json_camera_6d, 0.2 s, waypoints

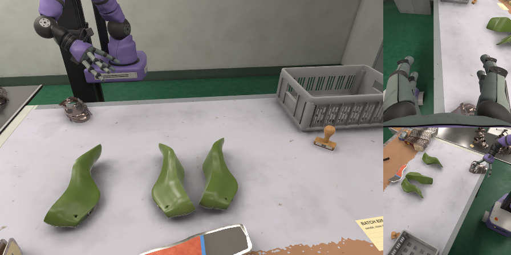R -309 -220 987, 80 53 28, 2 45 -89, 126, tips 18 -74 147, 18 74 147, -18 74 147, -18 -74 147. Camera 528, 0 -83 -56
{"arm": {"position": [-0.309, -0.220, 0.987], "rotation": [0.602, -0.718, -0.348, 0.019, 0.449, -0.893], "gripper": 0.126, "thumb": [0.018, -0.074, 0.147], "index": [0.018, 0.074, 0.147], "middle": [-0.018, 0.074, 0.147], "ring": [-0.018, -0.074, 0.147]}}

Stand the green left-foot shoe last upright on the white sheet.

{"arm": {"position": [-0.282, -0.205, 0.975], "rotation": [0.604, -0.690, -0.398, -0.086, 0.441, -0.894], "gripper": 0.113, "thumb": [0.018, -0.062, 0.147], "index": [0.018, 0.063, 0.147], "middle": [-0.018, 0.063, 0.147], "ring": [-0.018, -0.063, 0.147]}}
